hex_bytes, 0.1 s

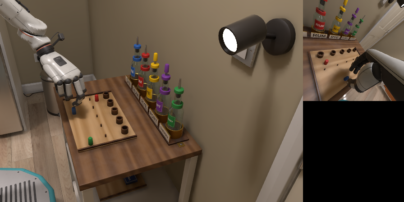R -284 608 887, 1 100 -2, 85 -2 -52, 29, tips 22 41 177, 33 92 178, 9 92 179, -14 57 94, -30 55 84. Base. Camera 690, 3 56 83, 100 -5 0

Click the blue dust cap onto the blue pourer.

800800800800800800C82800800800800800800800800800800800800800800800800800800
